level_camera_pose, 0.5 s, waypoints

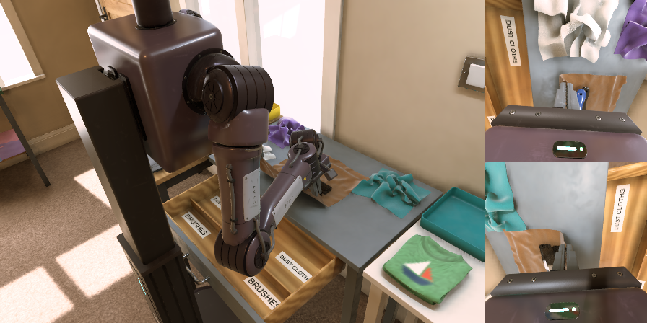R 153 725 805, 20 97 16, -76 25 -60, 3. L -11 725 1015, 19 97 15, 77 -24 59, 2. Base. Camera 1613, -6 59 80, 100 10 0
R538681451520597516424525440003 L497681504519597515577476559002 B500500500

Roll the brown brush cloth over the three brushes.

R549680458525595519425531441004 L508680510524595518576470558003
